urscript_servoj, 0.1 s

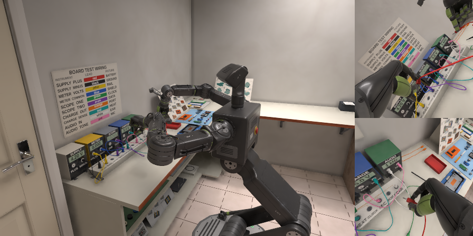R joints 104 20 -90 81 79 -91 129, 578 -45 173, 12 46 -88, 49 -80 -35, 1, tips 15 35 124, 16 57 125, 7 45 63, -10 43 56, -22 42 51. L joints 125 77 -116 133 39 -46 56, 495 252 214, 58 2 -82, -77 35 -53, 0, tips 16 -35 124, 22 -55 126, 6 -45 63, -10 -43 56, -22 -42 51. Torso joints 292. Base. Camera -304 1085 665, 51 -80 -32, -85 -53 -2
servoj([1.8109, 0.3427, -1.5771, 1.4218, 1.3718, -1.5882, 2.2558]) # right
rq_move(252) # right
set_thumb([0.015, 0.035, 0.124]) # right
set_index([0.016, 0.057, 0.125]) # right
set_middle([0.007, 0.045, 0.063]) # right
set_ring([-0.010, 0.043, 0.056]) # right
set_little([-0.022, 0.042, 0.051]) # right
servoj([2.1798, 1.3408, -2.0270, 2.3177, 0.6816, -0.8012, 0.9717]) # left
rq_move(255) # left
set_thumb([0.016, -0.035, 0.124]) # left
set_index([0.022, -0.055, 0.126]) # left
set_middle([0.006, -0.045, 0.063]) # left
set_ring([-0.010, -0.043, 0.056]) # left
set_little([-0.022, -0.042, 0.051]) # left
set_torso([0.292])
set_base([0.000, 0.000, 0.0000])

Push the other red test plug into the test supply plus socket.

servoj([1.8293, 0.2657, -1.5365, 1.2121, 1.4176, -1.6203, 2.2362]) # right
rq_move(255) # right
set_thumb([0.017, 0.052, 0.118]) # right
set_index([0.019, 0.039, 0.118]) # right
set_little([-0.022, 0.041, 0.051]) # right
servoj([2.2538, 1.4270, -1.9675, 2.2652, 0.9148, -0.7728, 0.8894]) # left
set_thumb([0.021, -0.057, 0.117]) # left
set_index([0.020, -0.033, 0.116]) # left
set_ring([-0.010, -0.042, 0.056]) # left
set_base([0.000, 0.000, 0.0001])
